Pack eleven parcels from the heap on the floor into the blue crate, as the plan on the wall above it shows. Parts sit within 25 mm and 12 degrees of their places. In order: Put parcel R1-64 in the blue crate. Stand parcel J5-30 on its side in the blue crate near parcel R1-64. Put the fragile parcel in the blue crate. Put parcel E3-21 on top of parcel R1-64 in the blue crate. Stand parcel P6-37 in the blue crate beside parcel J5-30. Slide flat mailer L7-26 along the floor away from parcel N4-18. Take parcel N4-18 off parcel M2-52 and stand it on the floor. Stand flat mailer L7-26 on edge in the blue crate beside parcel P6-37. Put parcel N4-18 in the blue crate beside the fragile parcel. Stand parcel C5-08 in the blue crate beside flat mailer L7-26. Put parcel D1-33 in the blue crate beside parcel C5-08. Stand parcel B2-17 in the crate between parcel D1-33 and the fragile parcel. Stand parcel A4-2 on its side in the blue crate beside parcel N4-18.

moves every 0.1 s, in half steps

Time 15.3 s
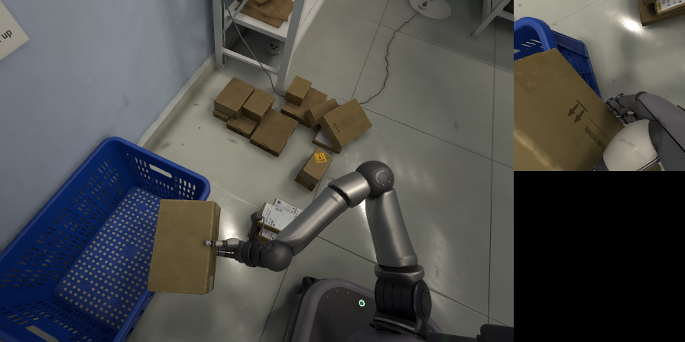C563 R485685283402516512517597515081t513485601i517594601m503593604r489593600e585639314

B530534500
B523526500
B512514500
B506504500
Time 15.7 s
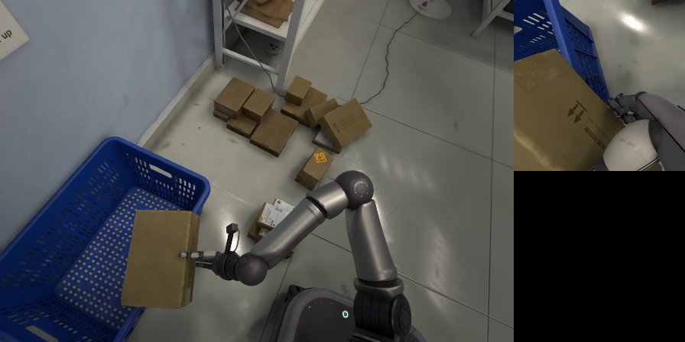C563 R474685277402516512518597515081t513485601i518594601m503593604r489593600e571639307

Rr500489503 B511499500
B522500500
B534502500
B545503500
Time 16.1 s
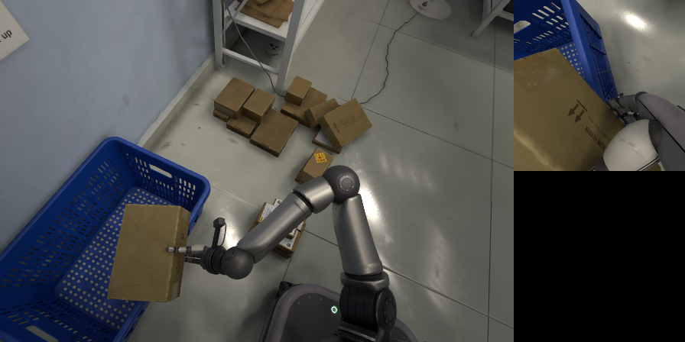C563 R464685281402516512517597515081t513485601i517594601m503593604r489593600e563639310

B553503500
B559504499
B562504499
B564504500
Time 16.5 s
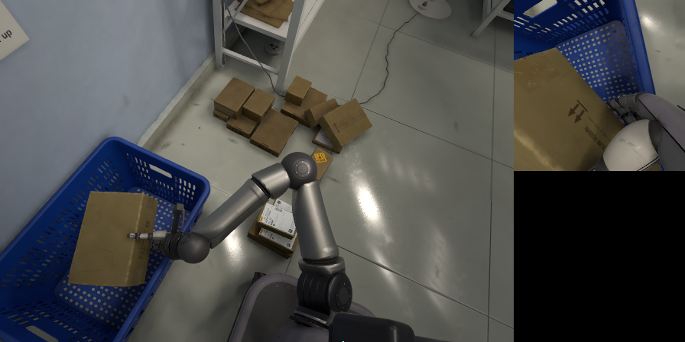C563 R442685289402516512517597515081t513485601i517594601m503593604r489593600e539639318

B564504500
B562504499
B558503499
B551503500
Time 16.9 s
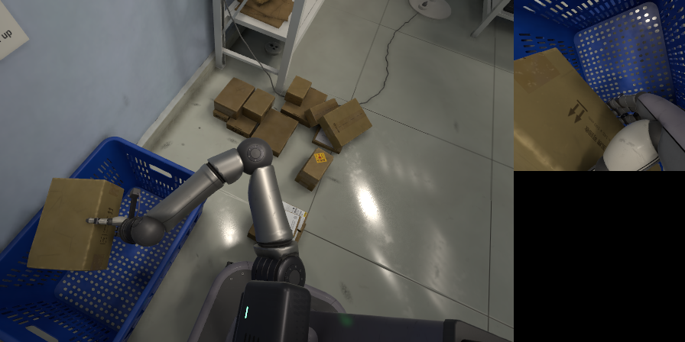C563 R413685299402516512518597515081t513485601i517594601m503593604r489593600e513639327

B543503500
B534502500
B523501500
B511501500
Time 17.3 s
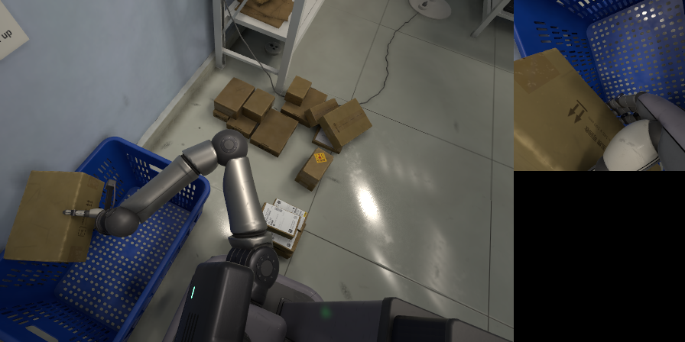C563 R400686303402516512518597515081t513485601i517594601m503593604r489593600e498639332

hold
hold
hold
hold
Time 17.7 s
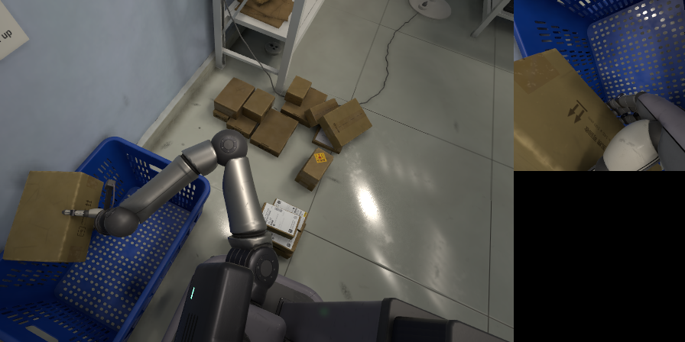C563 R401685303402516512517597515081t513485601i517594601m503593604r489593600e498639332

hold
hold
R502500500
R502512500e502516500
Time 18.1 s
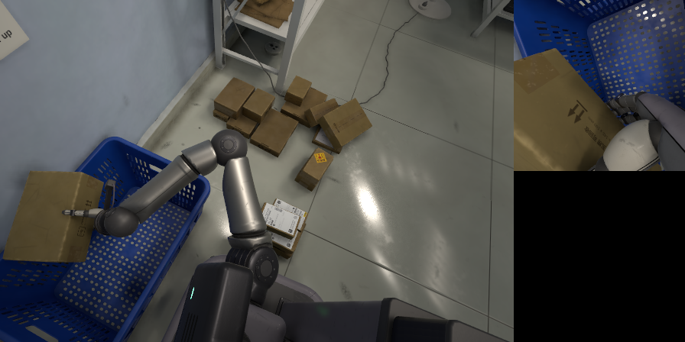C563 R401686303402516512517597515081t513485601i517594601m503593604r489593600e498639332

R502522500e502526500
R500522498e502530500
R500510498e500520498
Re500510500
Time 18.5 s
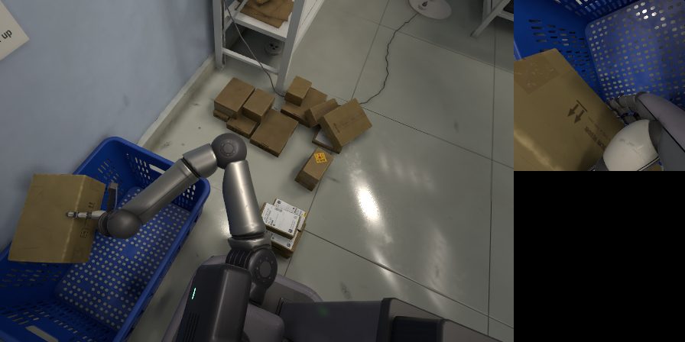C563 R401690303402516512517597515081t513485601i517594601m503593604r489593600e498643332

hold
hold
hold
hold
R490496486498506499500
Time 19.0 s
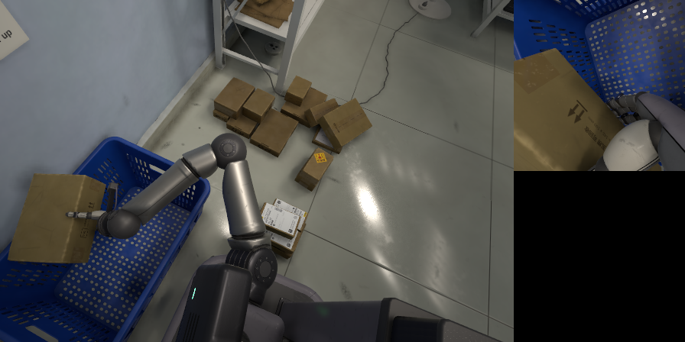C563 R400690303402516512517597515081t513485601i517594601m503593604r489593600e498643332

R480496470494514493500
R465498451490524486500
R455500437487532483500
R446500427484536479500
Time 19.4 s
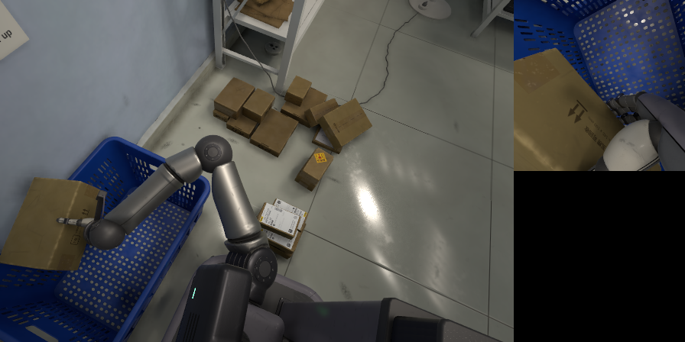C563 R396690297405524522526596508081t513485601i517594601m503593604r489593600e487639326

R443498422481538480500
R444494419479536481500
R449492422479534483500
R460490434482528486500
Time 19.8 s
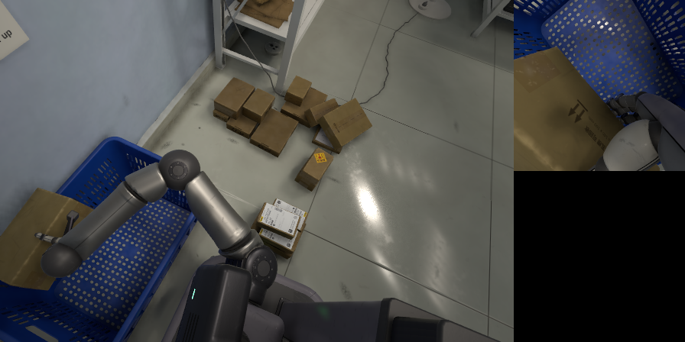C563 R387691285416539537539592490081t513485601i517594601m503593604r489593601e470636313

R470490448485522489500
R481492468491514496500
hold
hold
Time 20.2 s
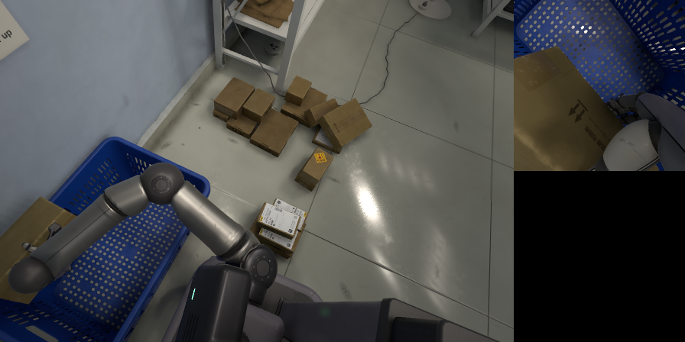C563 R383691279422547542542588480081t513485601i517594601m503593604r489593601e463637306

hold
hold
hold
R502494500502500501500t496521504i500479505m502484503r501490503
R503508497
